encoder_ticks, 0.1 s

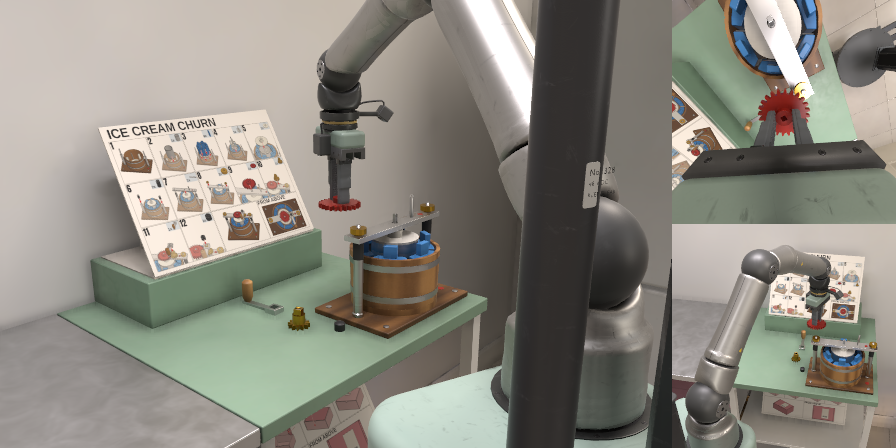R joints 2 35 -1 82 1 63 89, 628 -25 239, 0 0 -100, -100 3 0, 23. Torso joints 573. Base. Camera -409 505 512, 86 -43 -27, -45 -89 -1
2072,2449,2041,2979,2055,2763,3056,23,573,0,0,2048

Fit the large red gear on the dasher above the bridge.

2119,2450,2032,2952,2059,2790,3000,10,573,0,0,2048
